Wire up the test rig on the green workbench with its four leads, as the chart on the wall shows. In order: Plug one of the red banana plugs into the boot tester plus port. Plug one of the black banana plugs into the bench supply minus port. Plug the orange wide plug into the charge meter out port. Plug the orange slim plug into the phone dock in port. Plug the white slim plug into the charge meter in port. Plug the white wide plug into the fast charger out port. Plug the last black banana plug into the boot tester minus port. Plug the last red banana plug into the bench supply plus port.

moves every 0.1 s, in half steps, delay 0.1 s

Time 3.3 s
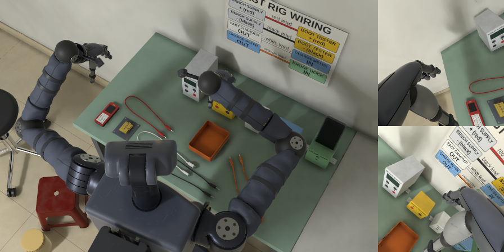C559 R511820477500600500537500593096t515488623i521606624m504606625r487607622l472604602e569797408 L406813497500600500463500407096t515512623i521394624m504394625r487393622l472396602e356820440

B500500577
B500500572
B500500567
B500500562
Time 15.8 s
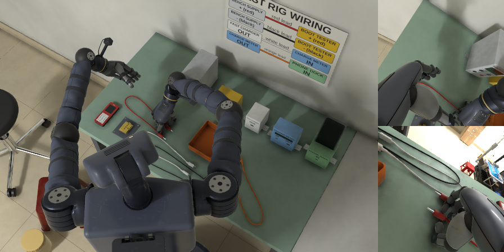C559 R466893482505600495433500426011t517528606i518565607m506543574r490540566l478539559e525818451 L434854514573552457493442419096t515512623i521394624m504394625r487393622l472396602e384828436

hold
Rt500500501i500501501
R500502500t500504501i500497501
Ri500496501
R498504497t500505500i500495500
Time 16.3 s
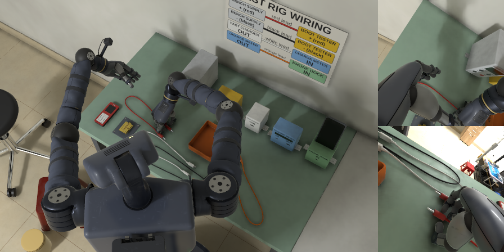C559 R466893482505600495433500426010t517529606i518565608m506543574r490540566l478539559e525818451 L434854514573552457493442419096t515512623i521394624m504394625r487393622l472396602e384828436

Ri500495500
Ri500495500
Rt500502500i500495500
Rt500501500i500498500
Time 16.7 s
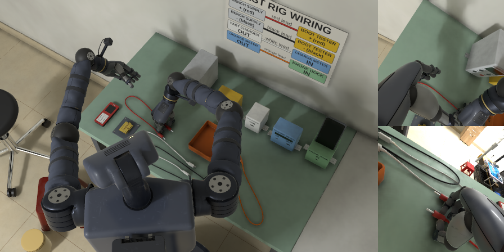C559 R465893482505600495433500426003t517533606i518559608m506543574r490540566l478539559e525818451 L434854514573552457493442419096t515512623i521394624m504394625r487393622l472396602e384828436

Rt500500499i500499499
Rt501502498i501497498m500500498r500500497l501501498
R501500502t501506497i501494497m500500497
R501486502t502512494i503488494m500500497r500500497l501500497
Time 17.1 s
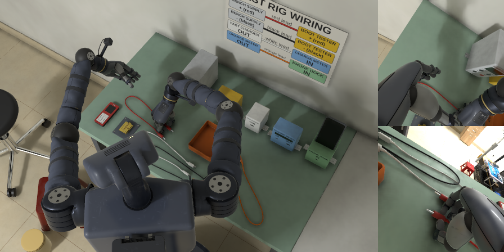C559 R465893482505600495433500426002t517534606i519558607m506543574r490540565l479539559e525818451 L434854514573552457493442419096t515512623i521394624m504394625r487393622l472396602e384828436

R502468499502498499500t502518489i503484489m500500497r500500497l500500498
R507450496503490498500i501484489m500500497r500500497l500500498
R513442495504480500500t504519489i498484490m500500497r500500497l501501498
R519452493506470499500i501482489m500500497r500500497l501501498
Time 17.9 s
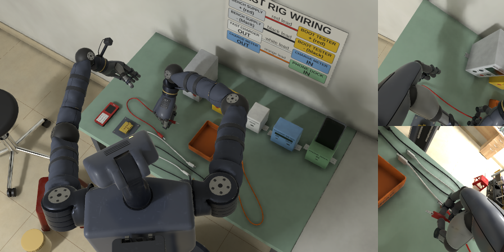C559 R471880481507600504456507410000t517536605i519556607m506543566r490540558l479540553e530809452 L434854514573552457493442419096t515512623i521394624m504394625r487393622l472396602e384828436

R526482492508462498500
R526484492509462499500m500501498r499501499e513474499
R527486491509464499500
R528486493509464499500
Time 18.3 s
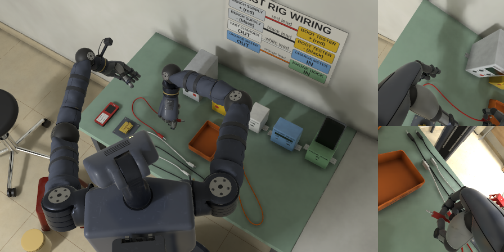C559 R476876480506599513483514402000t517536605i519556607m506544564r490541557l478541551e532804452 L434854514573552457493442419096t515512623i521394624m504394625r487393622l472396602e384828436

R527488494509462499500m500501500r500502499
R527492491510462501500
R527492491510462501500
R528492493508462502500
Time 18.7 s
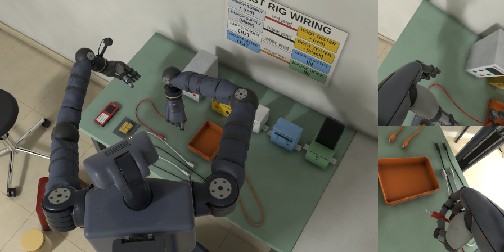C559 R482874478500598522510521403000t517536605i519556607m506545563r490543556l478541551e537800451 L434854514573552457493442419096t515512623i521394624m504394625r487393622l472396602e384828436

R527494494508462502500
R528498493509462504500
R528500493509464504500
R528500493507464505500
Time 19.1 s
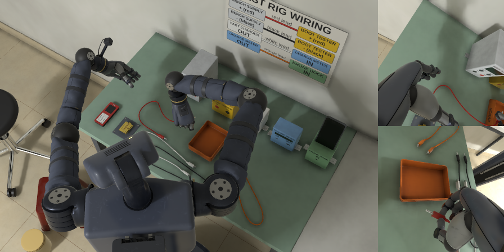C559 R487873477491596527537529411000t517536605i519556607m506545563r490543556l478541551e544797449 L434854514573552457493442419096t515512623i521394624m504394625r487393622l472396602e384828436

R529500495507462505500
R529502495507462505500
R527502494507462505500
R527502494507464505500e537492481
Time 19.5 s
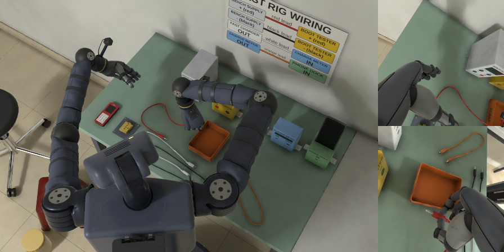C559 R493873476480594529558535427000t517536605i519556607m506545563r490543556l478541551e552796445 L434854514573552457493442419096t515512623i521394624m504394625r487393622l472396602e384828436

R527502494507464505500e536488479
R522502494506470506500
R517502497504480502500
R507498500503490501500
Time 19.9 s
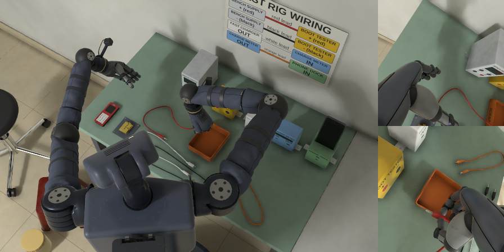C559 R498873475468591527573541446000t517536605i519556607m506545563r490543556l478541551e559794441 L435855514573552457493442419096t515512623i521394624m504394625r487393622l472396602e385828436

R502500499
hold
hold
R512500516500502500500t504518490
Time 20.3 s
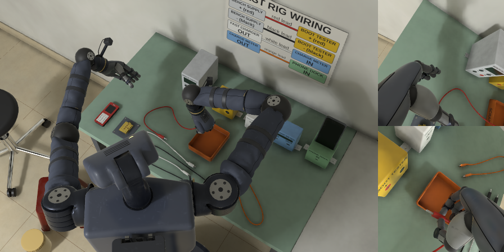C559 R499873475467591527575542450000t517536605i519556607m506545563r490543556l478541551e560794440 L434854514573552457493442419096t515512623i521394624m504394625r487393622l472396602e384828436

R523502535498504501500
R532504551498504501500
R535504556498506501500
R536506555500506500500
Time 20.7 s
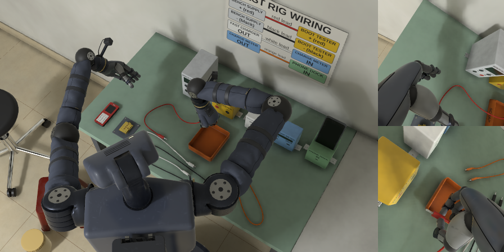C559 R504874483467591527574542447000t518536605i519556607m506545563r490543556l478541551e561795440 L434854514573553457493442419096t515512623i521394624m504394625r487393622l472396602e384828436

R532512548500506500500
R522520534
R510528517
R503530505
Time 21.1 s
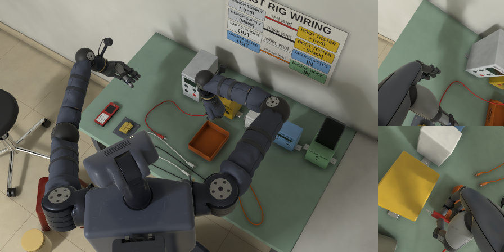C559 R510877492468591527572542445000t518536605i519556607m506545563r490543556l478541551e560797441 L434854514573553457494442419096t515512623i521394624m504394625r487393622l472396602e384828436

R501530502
R500526500
R500526500
R501516502
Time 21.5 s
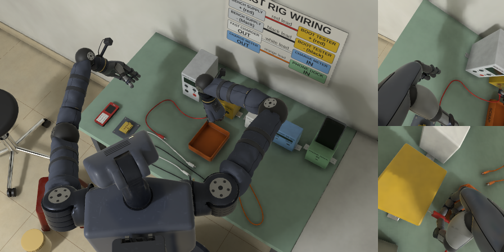C559 R510883492468591527572542445000t518536605i519556607m506545563r490543556l478541551e559800442 L434854514573553457493442419096t515512623i521394624m504394625r487393622l472396602e384828436

Ri505481486
hold
hold
hold
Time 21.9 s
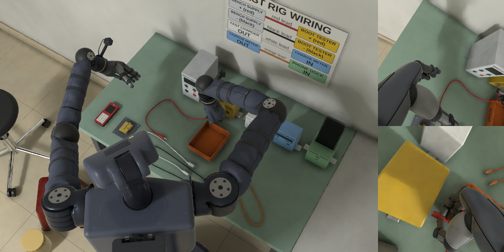C559 R510885492468591527572542445000t518536605i519555607m506545563r490543556l478541551e558801442 L434854514573552457493442419096t515512623i521394624m504394625r487393622l472396602e384828436

R500500500502500499500
R500500500505498497500
R500498500507496496500
R503498501507496496500
R504500502
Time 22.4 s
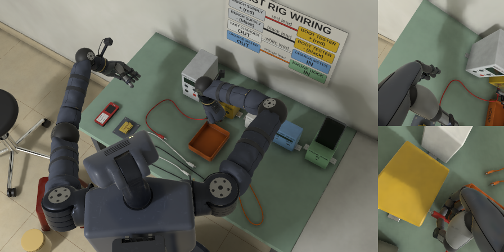C559 R511885493469590530574542447000t518536605i519555607m506545563r490543556l478541551e559801442 L434854514573552457493442419096t515512623i521394624m504394625r487393622l472396602e384828436

R504500507
R504500507
R503500505
R502500503
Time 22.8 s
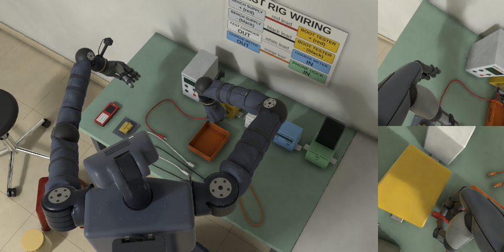C559 R511885494470590531574543449000t518536605i519555607m506545563r490543556l478541551e559801442 L434854514573552457493442419096t515512623i521394624m504394625r487393622l472396602e384828436

hold
hold
hold
R502500503
R505500504
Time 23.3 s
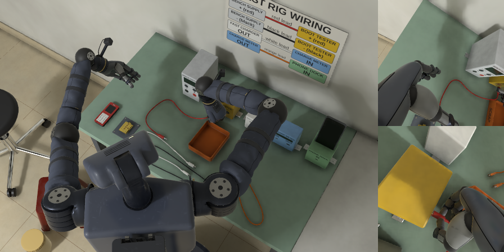C559 R512885494470590531574543449000t518536605i519555607m506545563r490543556l478541551e559801442 L434854514573552457493442419096t515512623i521394624m504394625r487393622l472396602e384828436

R506500506
R506500510
R507500512
R507498512
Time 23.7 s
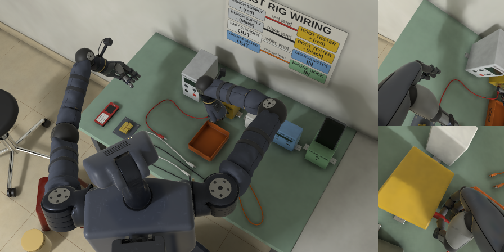C559 R512885495470590531574543449000t518536605i519556607m506545563r490543556l478541551e558801442 L434854514573552457493442419096t515512623i521394624m504394625r487393622l472396602e384828436

R506498510
R507498512t503518491i504481485
R509500516
R510500517
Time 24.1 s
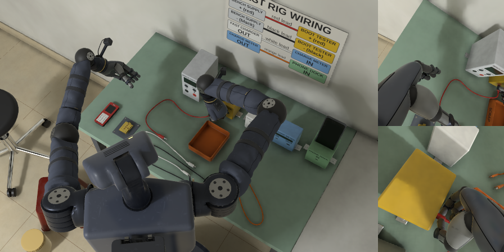C559 R513885496470590530574542448000t517536605i519556607m506545563r490543556l478541551e558801442 L434854514573552457493442419096t515512623i521394624m504394625r487393622l472396602e384828436

R511498519
R511498519
hold
hold
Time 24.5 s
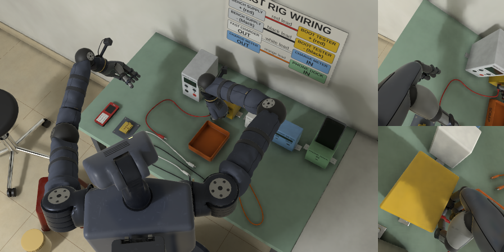C559 R514885497470590530574542448000t516536605i519556607m506545563r490543556l478541551e558801442 L434854514573552457493442419096t515512623i521394624m504394625r487393622l472396602e384828436

hold
R505500509
R502500503
R498500501
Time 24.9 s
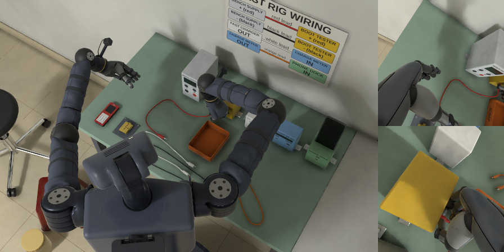C559 R514885497470590531574543448000t516536605i519556607m506545563r490543556l478541551e558801442 L434854514573552457493442419096t515512623i521394624m504394625r487393622l472396602e384828436

R496500498t504514493i503485489
R498500497t501505498i501494497
Rt499499500i500501500
R497500499t499498500i500502500 L497500499
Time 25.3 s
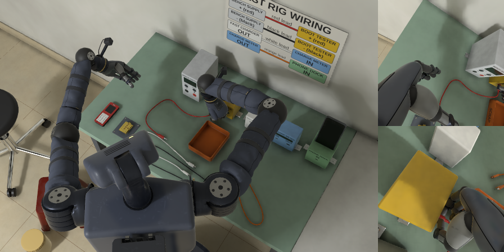C559 R513885497470590531574543448001t517535606i519556608m506545563r490543556l478541551e558801442 L435854514573552457493442419096t515512623i521394624m504394625r487393622l472396602e384828436

Rt499497500i500503500
Rt499496500i499503500
Rt500493502i499508500m500499505r500498504l500500503
Rt501497501m500498507r500499503l500499503 L502500499
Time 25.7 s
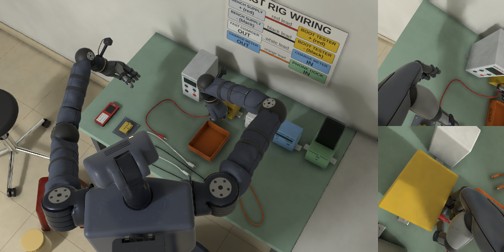C559 R513885497470590531574543448007t516531606i519560608m506545563r490543556l478541551e558801442 L434854514573552457493442419096t515512623i521394624m504394625r487393622l472396602e384828436

Rt501499500i499504500m500498507r500498507l501498506
Rt501501499m500500506r500499504l500499504
Rm500500504r500500504 L500498500
Rm500500503r500500502l500500502
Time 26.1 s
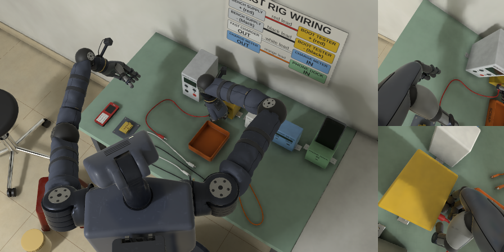C559 R513885497470590531574543448011t517529606i517566608m506543572r490541562l478540557e558801442 L434854514573552457494442419096t515512623i521394624m504394625r487393622l472396602e384828436

Rr500500502
Rr500500502
Rr500500502l501500501
Rr500499501
R501496497t500499500i500501500r500499501
R507480492
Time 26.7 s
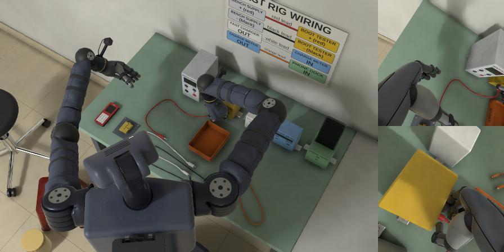C559 R513885497470590531574543448010t517529606i517566608m506543574r490541566l479540559e558801442 L434854514573552457493442419096t515512623i521394624m504394625r487393622l472396602e384828436

R508460486498500497500e513472490
R499432475495500487500e501454497
R486414464490502478500
R477418453488510475500
